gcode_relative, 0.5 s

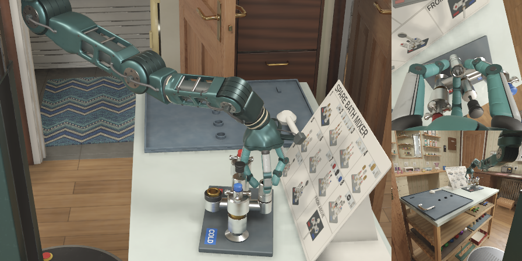R 634 -366 114, 8 -19 -98, -86 -51 4, 36, tips 0 -26 152, 23 13 152, -23 13 152. Base. Camera 468 -1632 956, 0 88 -48, 100 -1 -1

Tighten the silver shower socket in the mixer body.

G91 G1 X0.0 Y-1.4 Z-0.6 A0.0 B0.0 C-0.5 S28.3
M100 (thumb) 0.0 5.0 0.0
M100 (index) -3.8 -2.5 0.5
M100 (middle) 3.9 -2.4 0.1
